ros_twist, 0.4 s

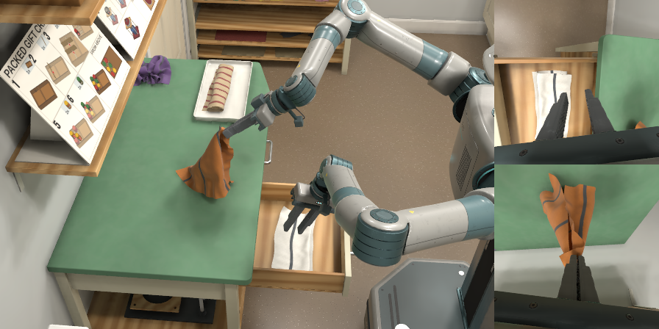R 793 -44 1073, 77 -2 -63, 14 98 15, 2. L 590 150 891, 39 -2 -92, 91 16 38, 33. Base. Camera 607 1267 2195, 7 -72 -69, -100 -9 -2

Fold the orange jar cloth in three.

right_twist: {linear: {x: -0.033, y: -0.026, z: 0.101}, angular: {x: 0.41, y: 0.25, z: -0.40}}
right_gripper: {position: 0.004}
left_twist: {linear: {x: -0.005, y: -0.061, z: 0.080}, angular: {x: -0.19, y: -0.35, z: 0.38}}
left_gripper: {position: 0.033}
cmd_vel: {linear: {x: 0.000, y: 0.000}, angular: {z: 0.000}}
